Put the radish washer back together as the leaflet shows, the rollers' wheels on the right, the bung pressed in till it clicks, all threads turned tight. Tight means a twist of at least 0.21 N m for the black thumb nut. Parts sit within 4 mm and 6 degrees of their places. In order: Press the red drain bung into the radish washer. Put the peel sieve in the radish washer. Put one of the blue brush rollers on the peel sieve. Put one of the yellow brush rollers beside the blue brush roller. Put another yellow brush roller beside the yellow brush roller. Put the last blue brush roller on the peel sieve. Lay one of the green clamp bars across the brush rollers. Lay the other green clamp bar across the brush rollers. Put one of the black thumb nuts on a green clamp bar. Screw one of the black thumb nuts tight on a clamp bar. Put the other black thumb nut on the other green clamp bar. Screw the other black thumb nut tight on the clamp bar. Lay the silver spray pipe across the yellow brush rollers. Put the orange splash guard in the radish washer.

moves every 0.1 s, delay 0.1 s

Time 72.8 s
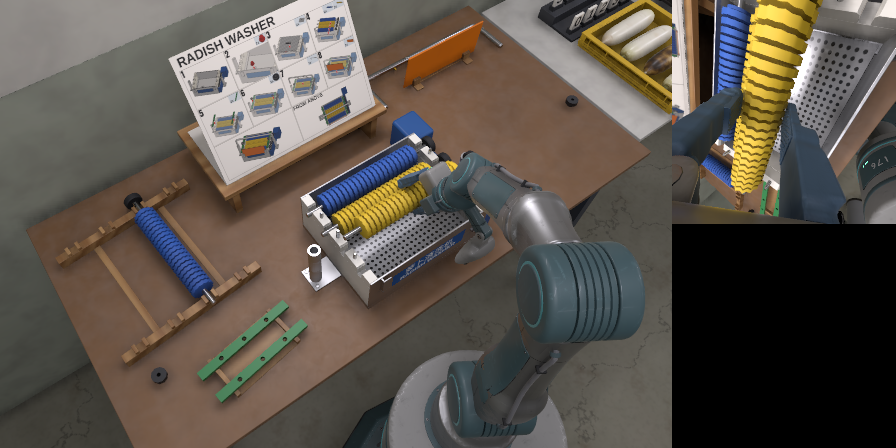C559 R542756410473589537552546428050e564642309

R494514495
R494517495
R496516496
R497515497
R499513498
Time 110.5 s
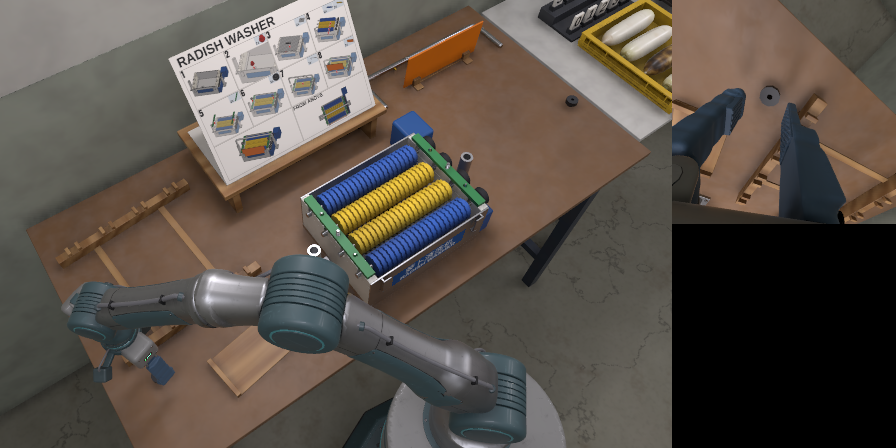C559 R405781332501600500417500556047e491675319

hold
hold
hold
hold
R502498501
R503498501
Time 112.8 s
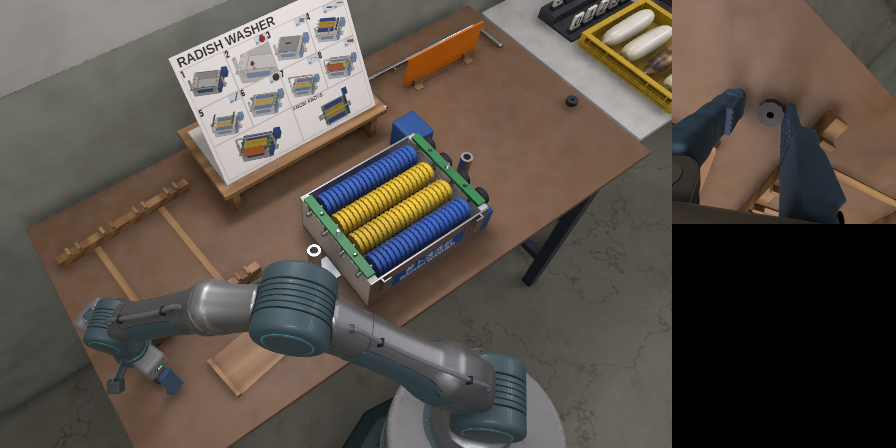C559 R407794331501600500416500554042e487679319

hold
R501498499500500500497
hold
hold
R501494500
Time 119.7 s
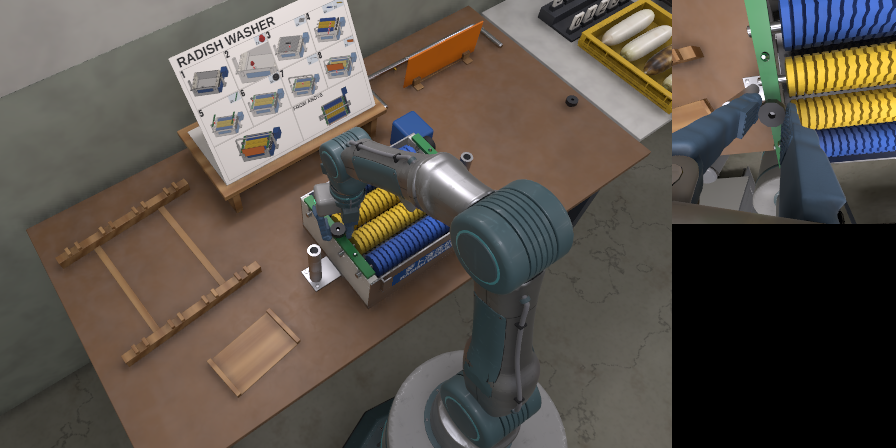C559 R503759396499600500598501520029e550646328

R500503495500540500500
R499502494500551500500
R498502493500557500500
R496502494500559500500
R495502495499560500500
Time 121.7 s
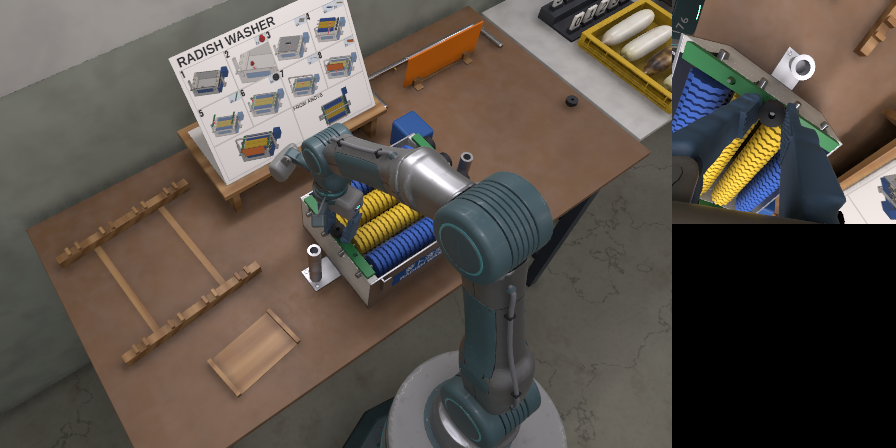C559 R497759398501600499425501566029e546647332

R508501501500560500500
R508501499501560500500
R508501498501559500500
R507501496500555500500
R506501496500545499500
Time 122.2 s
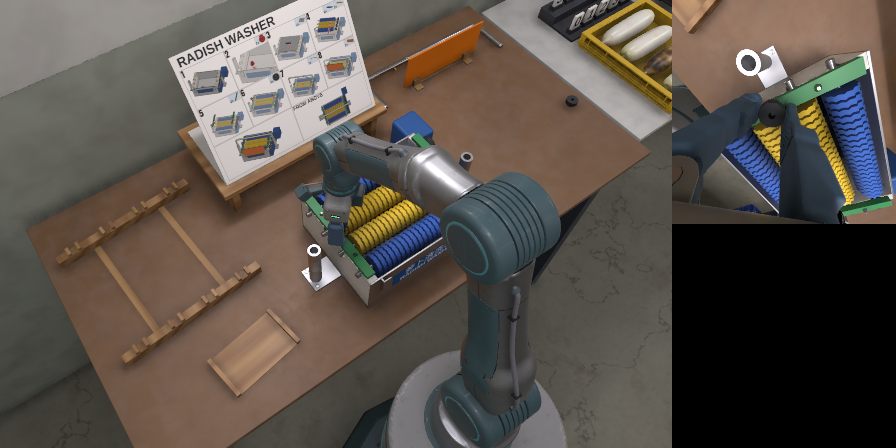C559 R501759399499600499524501597029e548647332

R504501496500533499500
R503501497500518500500
hold
hold
R501499499500500500500
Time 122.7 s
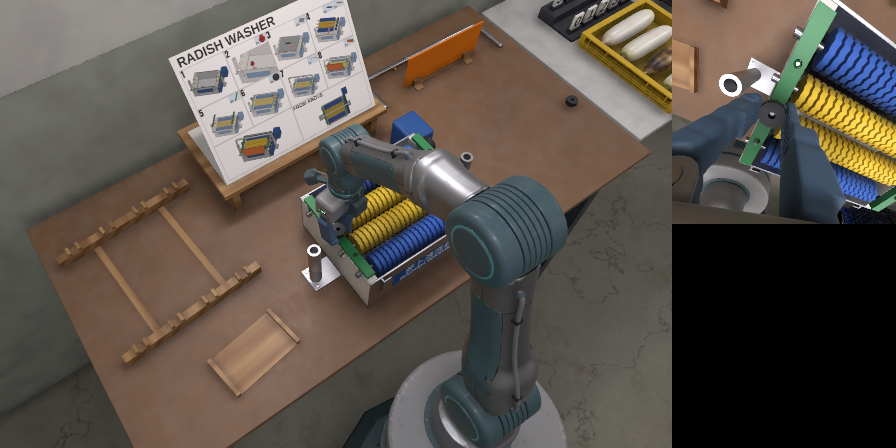C559 R502759398498600500568501573029e549646330

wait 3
R501499499500500500510
hold
R501500499
R500500499499499499500
hold
R500500501500491500500
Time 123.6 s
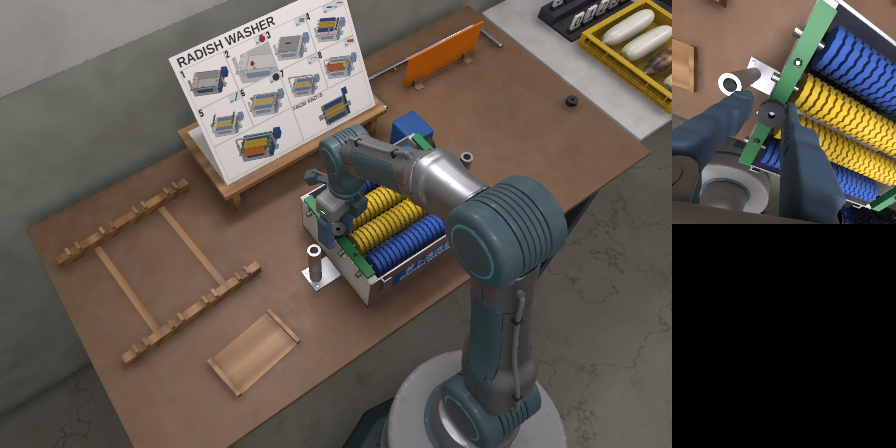C559 R502760398499600499568501573039e549646331

R500499503500479501500
R497499504500464500500
R494499503501452500500
R493499501501444500500
R493498500500441500500
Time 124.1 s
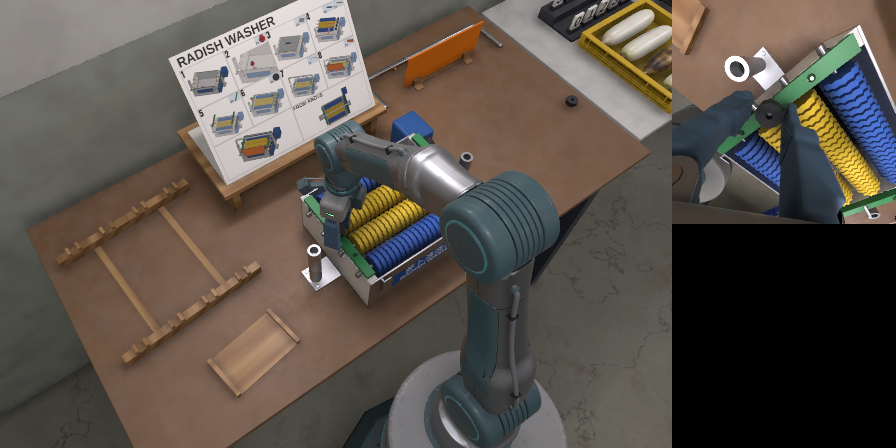C559 R501760399500600499525501597039e548647332

R492499498500441500500
R492499496500441501500
R494499494500441501500
R495499493500441500500
R496499492500441500500
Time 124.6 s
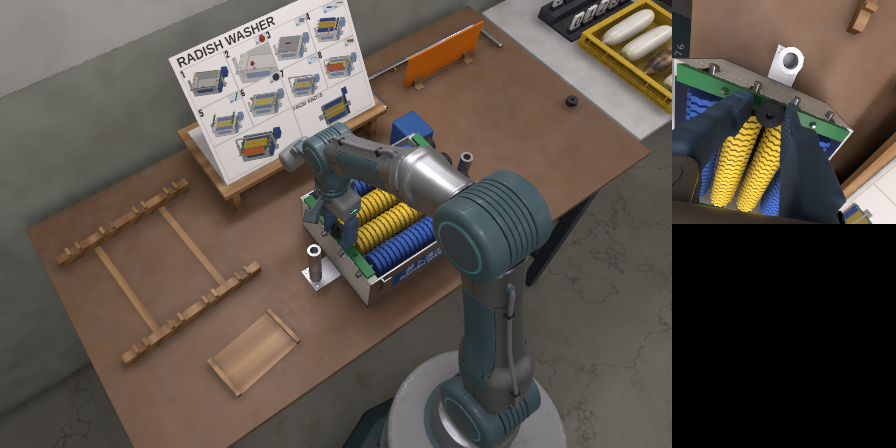C559 R497760398501600500425501567039e546647333

R498499492500441500500
R500499491500441500500
R502499491499441500500
R504498491499441500500
R505498492500441500500
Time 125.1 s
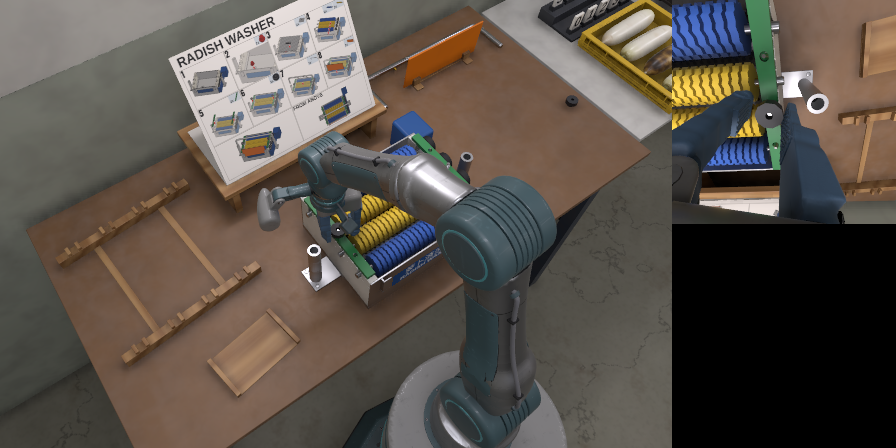C559 R495760394501600501407501464039e547646330

R507499493500441500500
R508500495500441500500
R509499497500441500500
R510499498500441500500
R509499500500441499500
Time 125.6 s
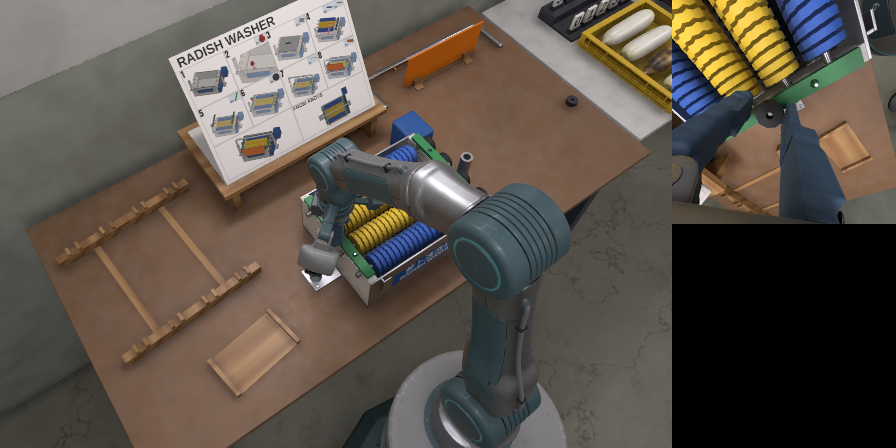C559 R499760391499600502490502400039e550645326

R508499502500441499500
R508498504500441499500
R508499505500441500500
R506499506500442500500
R503499507500443500500
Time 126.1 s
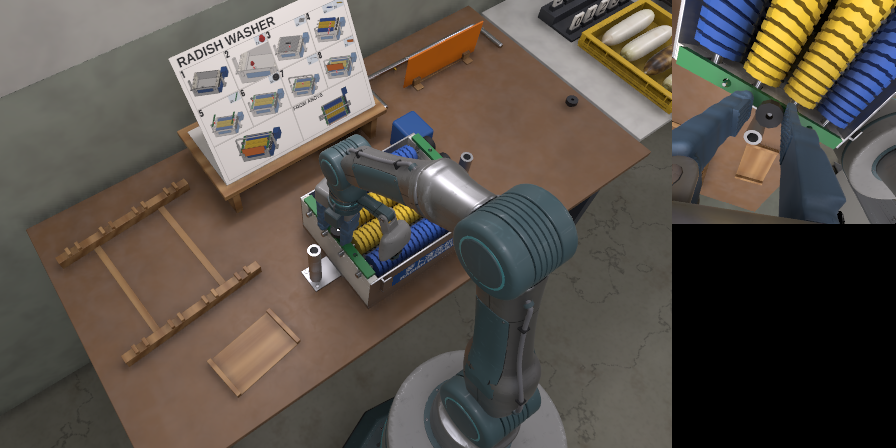C559 R503760393498600500584502446039e551645327

R501499506501453500500
R499499504501465500488
R498498501501480499500
R499499500
R500499500500499500500
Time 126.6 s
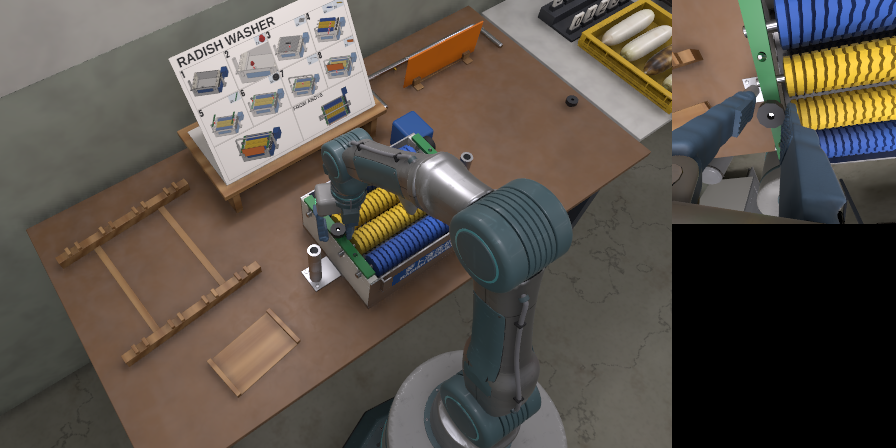C559 R503760396499600500598501518030e550646329

R500499499500501501500
R500499498500510500496
R500499497500522500500
R500499495500536500500
R499499493500548500500
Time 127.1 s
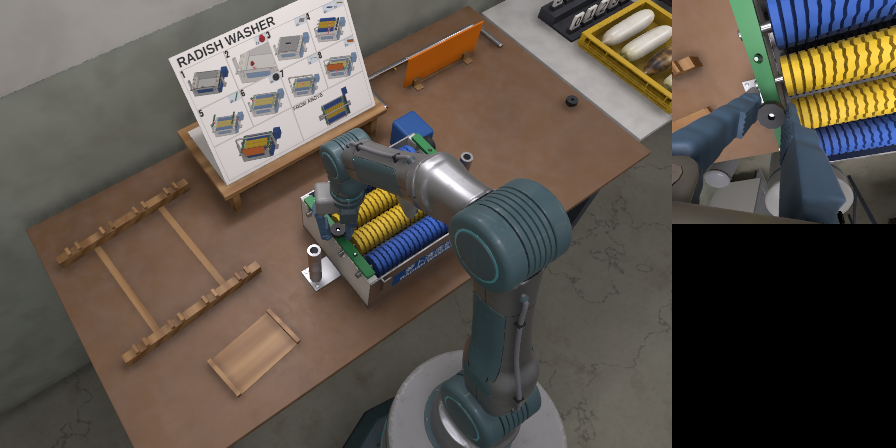C559 R503760395499600500600501504029e550646329

R497499492500556500500
R496499493500558501500
R495499494500559501500
R494499496499559501500
R493499497499559501500
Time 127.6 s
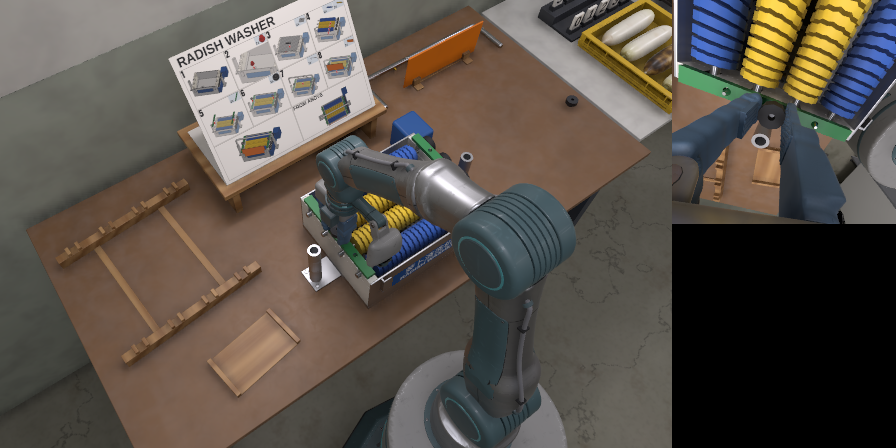C559 R502760392499600502557502418029e551645327

R493499499500559501500
R493499501500560501500
R493499503500560501500
R494499504500559501500
R495499505501559501500
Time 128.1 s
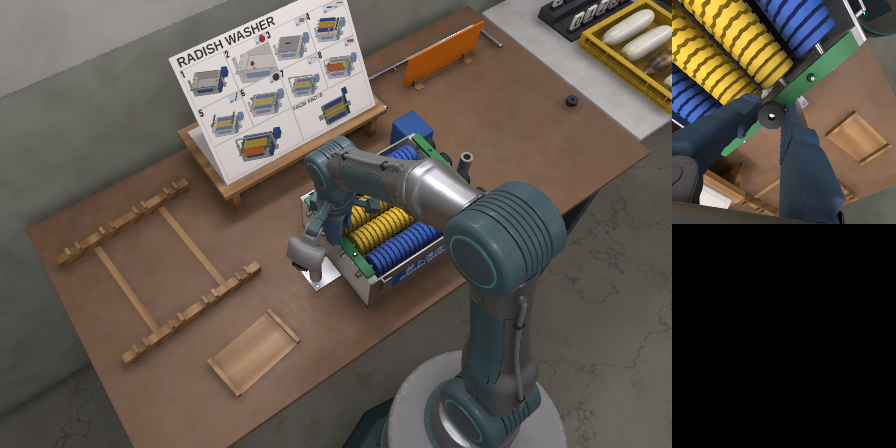C559 R498760392501600501452501412029e548646328

R497499507501559501500
R499499507501559501500
R500499508501559501500
R502499507501559501500
R504499507501559501500
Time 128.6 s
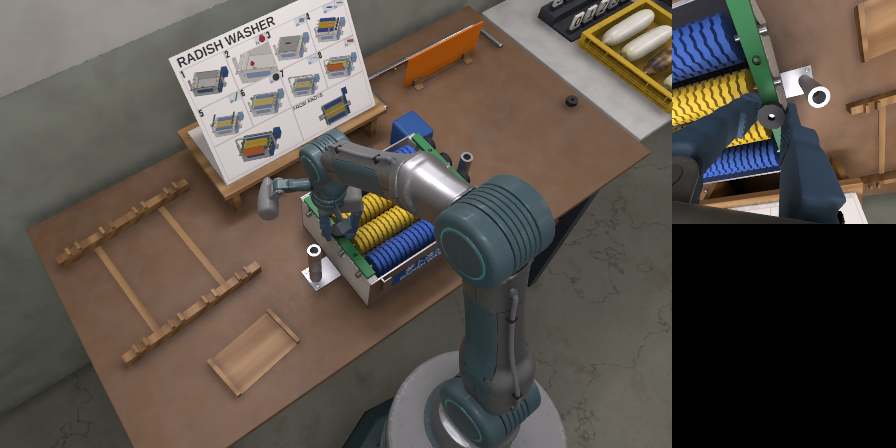C559 R496760395501600500400501503029e546647331

R505499506501559500500
R507499505501559500500
R508499503501560500500
R509499502501560500500
R509499500501559500500
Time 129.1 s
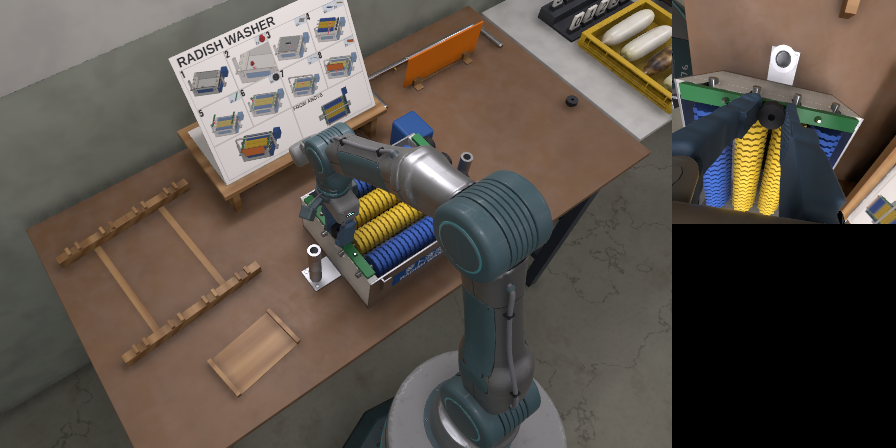C559 R498760398500600499458501591029e546647333

R509499498500558500500
R508499497500556500500
R507499496500547500500
R505499496500535499500
R503499497500519499500
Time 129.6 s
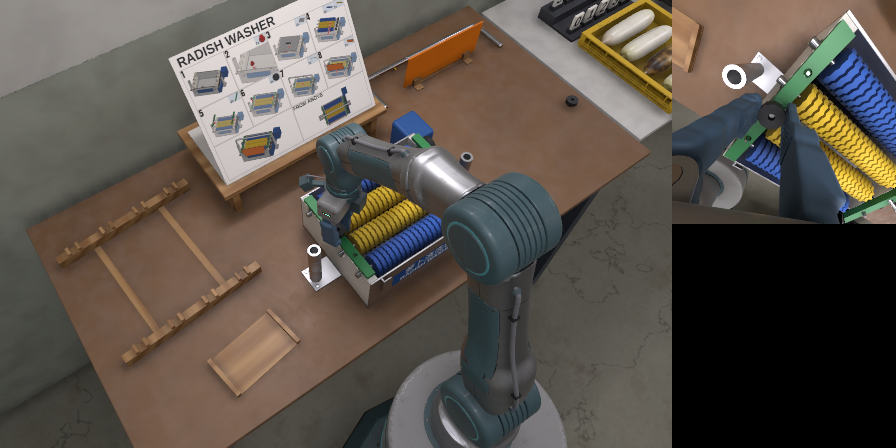C559 R501760398498600499556502583029e549646331

R502499498500507499500
hold
R501499498500499500500
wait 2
R501499499500500500500
hold
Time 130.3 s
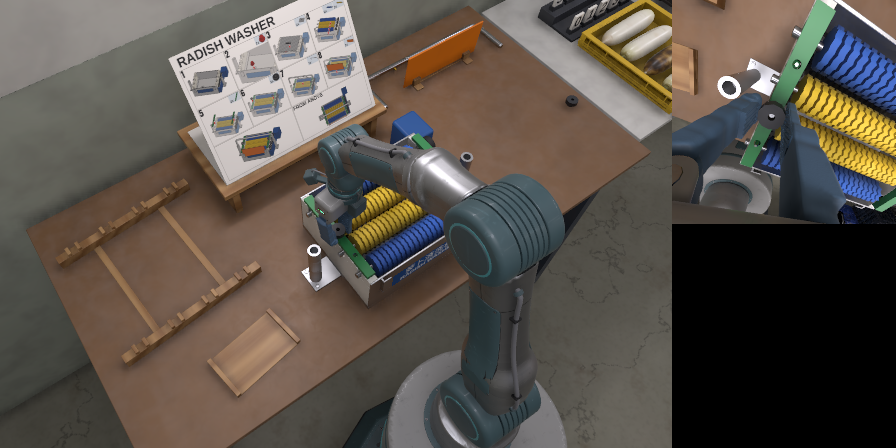C559 R502760398499600499570501571029e549646331

hold
hold
R501499499500500500500
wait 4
R501499499500499500510
hold
R501499499500499500500
hold
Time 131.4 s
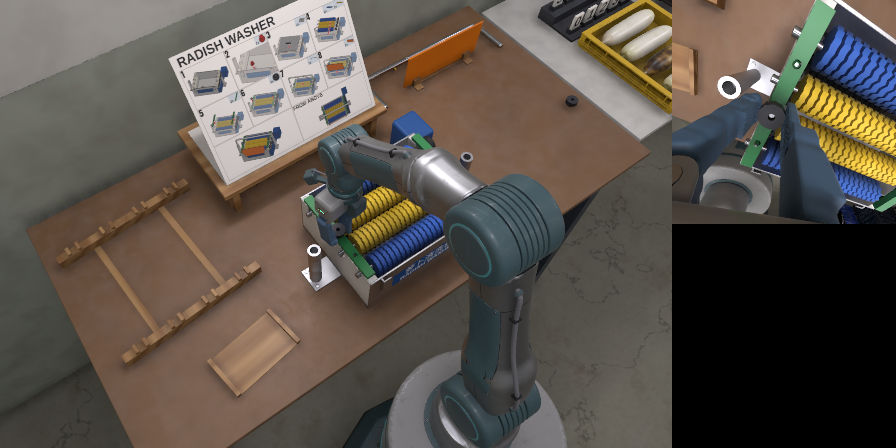C559 R502760398499600499570501571030e549646331

R500499499500499500500
hold
R500499500500495500500
R500499502500484500500
R498499504500470500500
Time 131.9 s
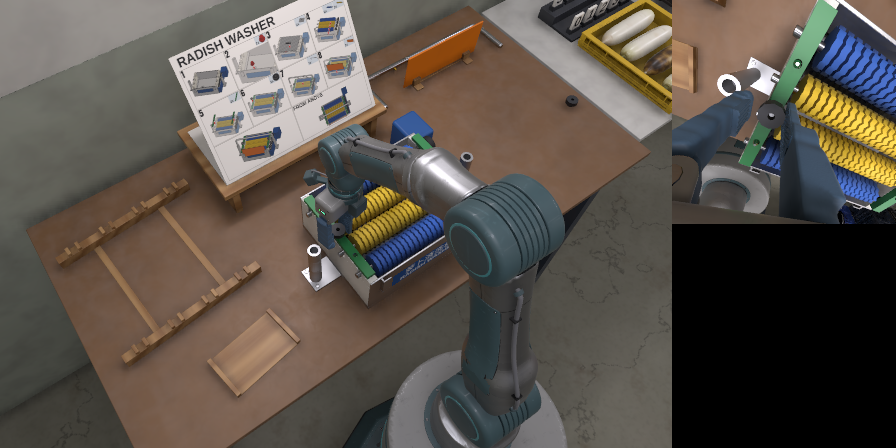C559 R502760398499600499567501574039e549646331

R496498504500456500500
R494498502500447500500
R493499500501443500500
R492499499501441500500
R492499497500441501500
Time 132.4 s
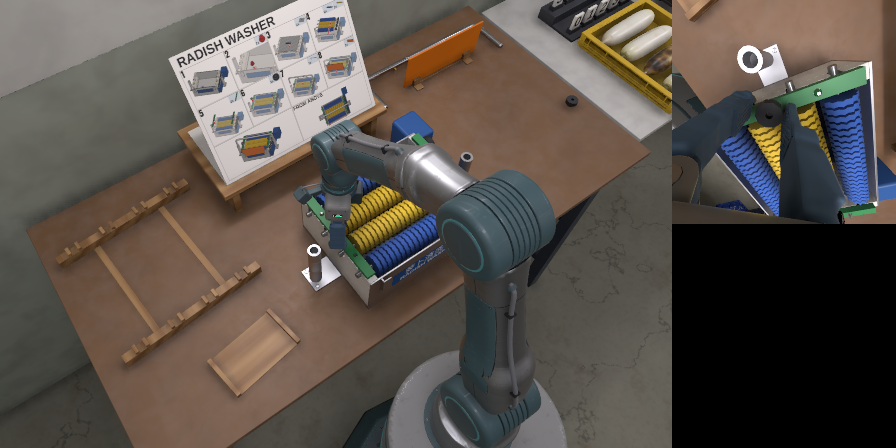C559 R499760400500600499492501600039e547647333

R493499495500441501500
R494499494500441500500
R496498492500441500500
R497499492500441500500
R499499491500441500500
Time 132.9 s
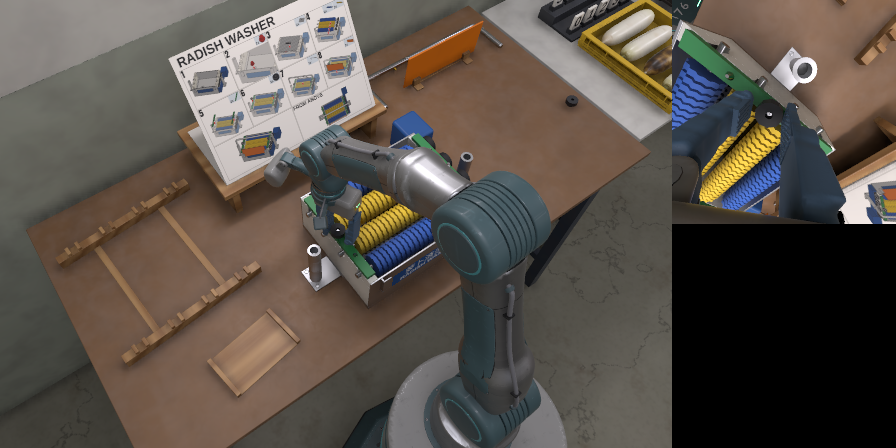C559 R496760397501600500408501538039e546647332

R501499491499441500500
R503499491499441500500
R505499491500441500500
R506499492500441500500
R508499494500440500500
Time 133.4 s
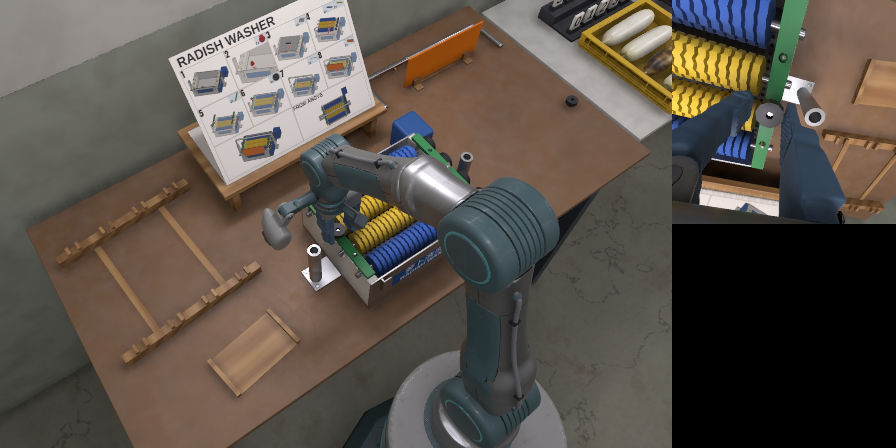C559 R496760393500600501424501435039e548646329

R508499497499440500500
R509498498500441500500
R510499499500441500500
R509499500500441499500
R508499503500441499500
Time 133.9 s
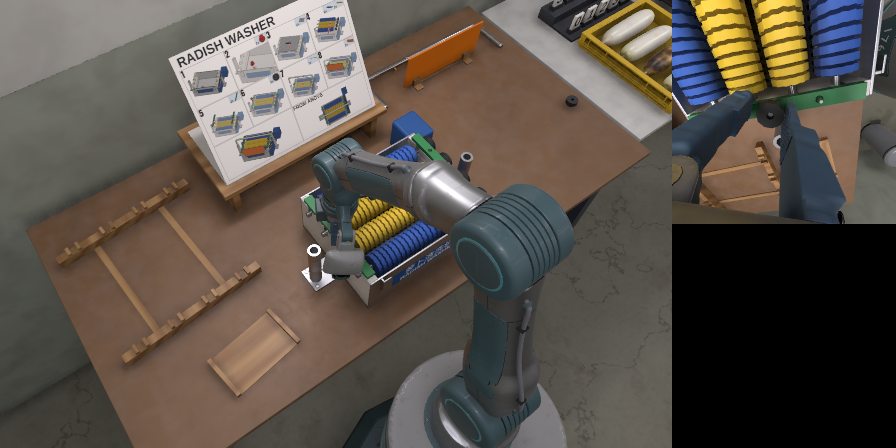C559 R500760391498600501524501403039e551645326

R507499505500441500500
R507499506500442500500
R505499506501443500500
R502499506501448500500
R499499505500460499500
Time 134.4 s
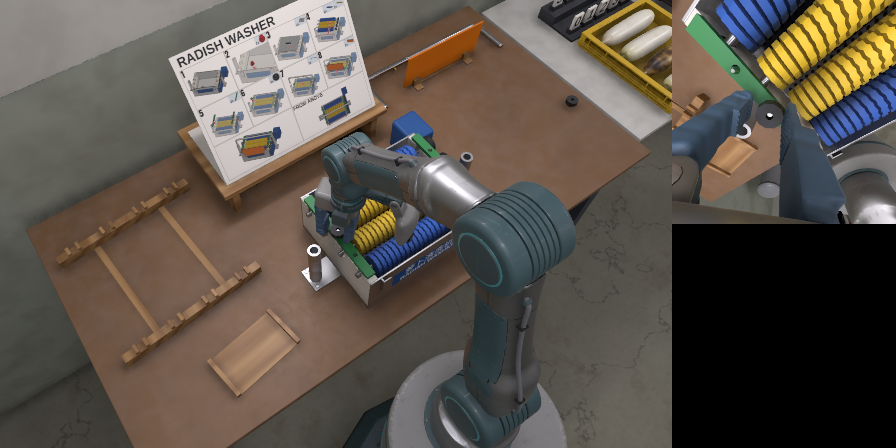C559 R504760394498600500597502476039e551645328

R498499503500474499488
R499499501501488500500
hold
hold
R500498498500506500500
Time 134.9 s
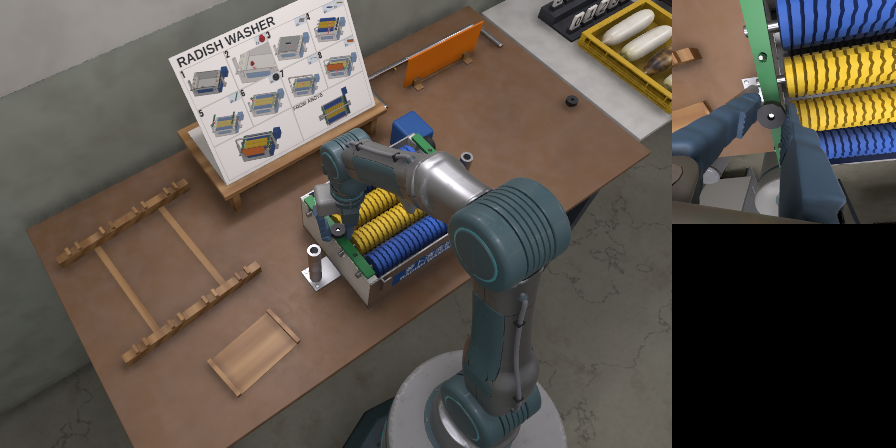C559 R503760396499600500598501518029e550646329

R500498497500516500500
R500498495500530500500
R499498494500544500500
R498499493500554501500
R496499493500558501500
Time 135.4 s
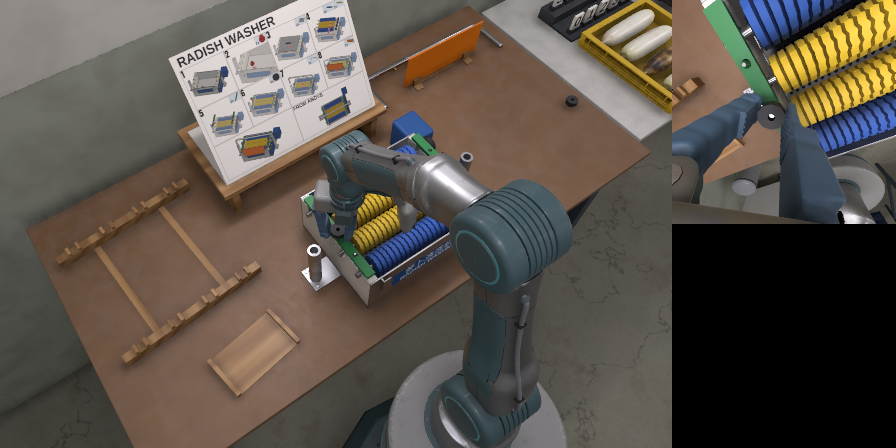C559 R503760394499600500597501477029e550645328

R494499494500559500500
R493499495500559500500
R493499497500559501500
R492499499500559501500
R492499501500559501500
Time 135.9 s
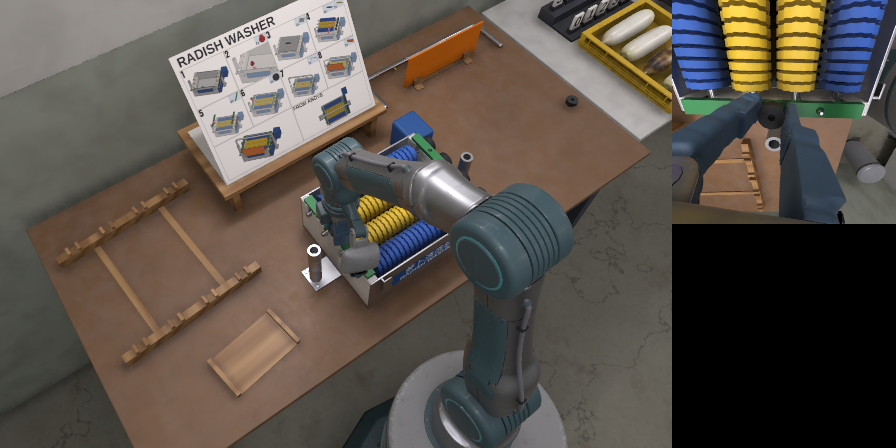C559 R500760392500600502525502403029e550645327

R492498502500559501500
R493498504500559501500
R494499506501559501500
R496498507501559501500
R497498508501559501500
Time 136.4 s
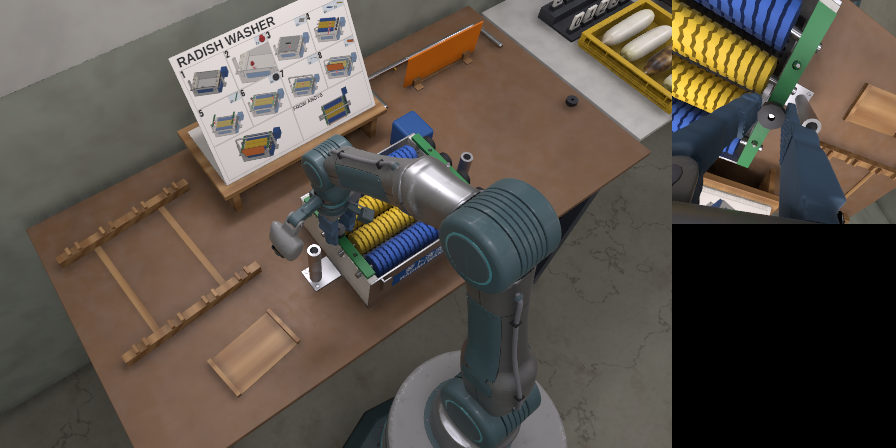C559 R497760393501600501425501434029e547646329

R499498508501559501500
R501498508501559501500
R502499507501552501500
R503499505501536500500
R503499504501524500500
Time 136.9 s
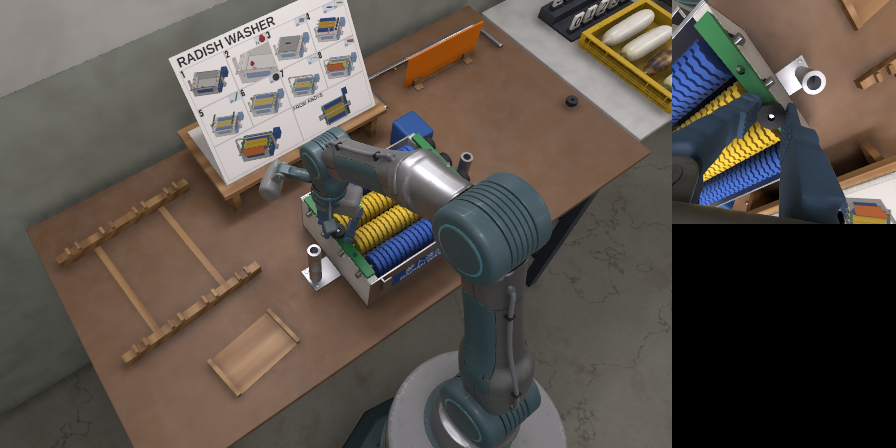C559 R496760396501600499406501534029e546647332

R503499503501520500500
R503499503501519500500
R503499502501519500500
R504499503501527500500
R506499503501542500500
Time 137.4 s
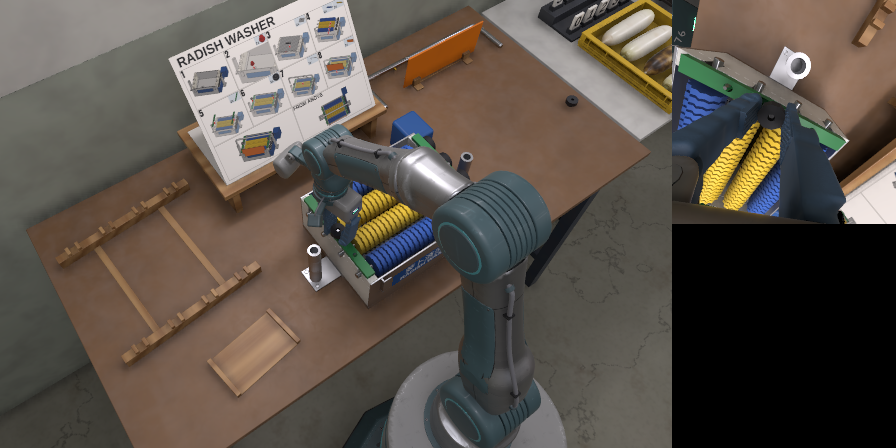C559 R497760398501600499427501568029e546647333

R508499503500554500500
R509499502500559500500
R509499499501559500500
R509499498501557499500
R508499496500551499500
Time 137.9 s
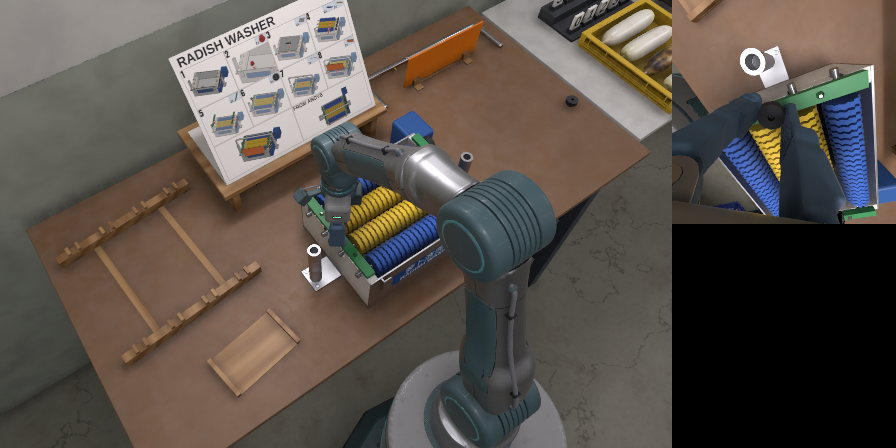C559 R500760399499600499513501599029e547647332

R506499496500540499500
R504499496500526500500
R503499497500511500500
R502499498
hold
